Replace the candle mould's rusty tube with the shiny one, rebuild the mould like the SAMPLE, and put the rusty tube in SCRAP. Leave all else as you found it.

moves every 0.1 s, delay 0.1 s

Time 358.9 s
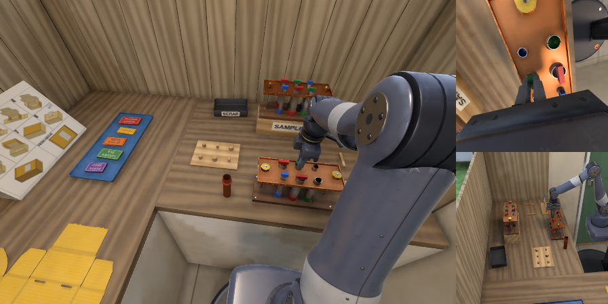C548 R562637359500600500487500401009e549532289

hold
hold
R501493499
R501481499
R505475498
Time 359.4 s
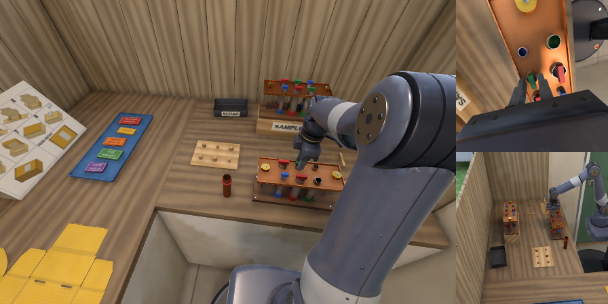C548 R562637359500600500487500401026e549532289

R514476498
R529483497
R544491495
R553498494
R555502494
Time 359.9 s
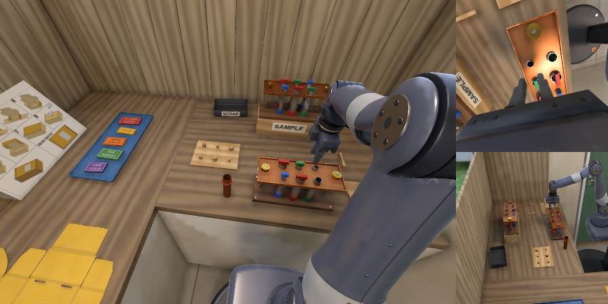C548 R571626358500600500487500401026e552530285

R555503494
R555503494
R556503494
R555503494
R555504494
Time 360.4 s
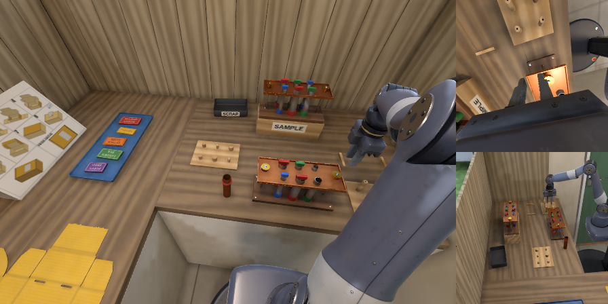C548 R603627355500600500487500401026e564535289

R555504494
R555503494
R555503494
R554504495
R554506495
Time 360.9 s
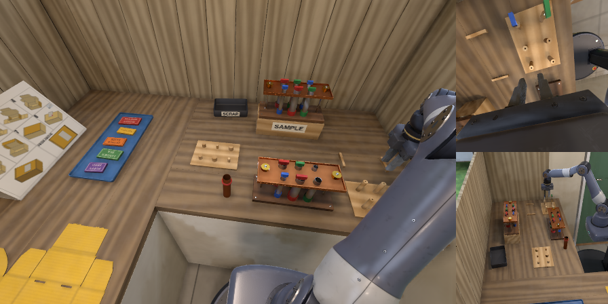C548 R633629353500600500487500401026e580543294

R552511494
R544519495
R531525496
R517527498
R507523499
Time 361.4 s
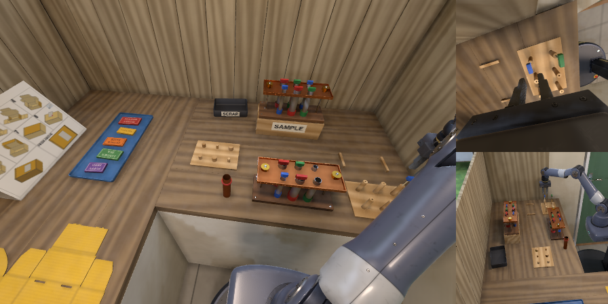C548 R660639350500600500486500401026e597560298

R501518500
R499512499
hold
hold
hold
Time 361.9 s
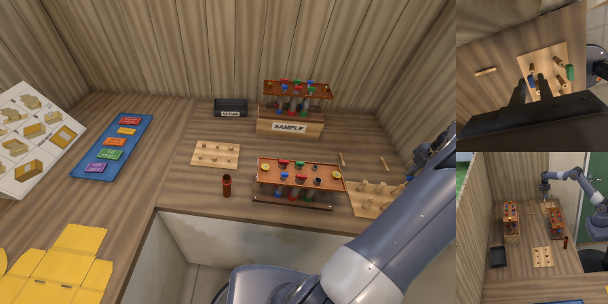C548 R660646351500600500487500401026e598561299

hold
R499499500500500500481
hold
hold
hold
hold
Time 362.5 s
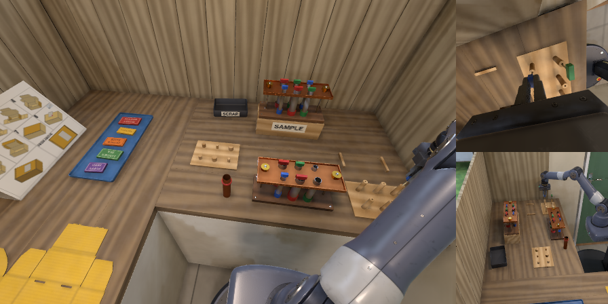C548 R660646351500600500487500401010e598561299

hold
R499497499
R499487499
R500475499
R500462499
R499455499
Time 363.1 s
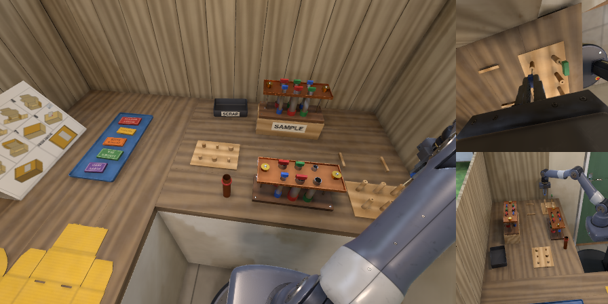C548 R660639351500600500487500401009e597559299

R499459499
R499472499
R500485500
hold
hold
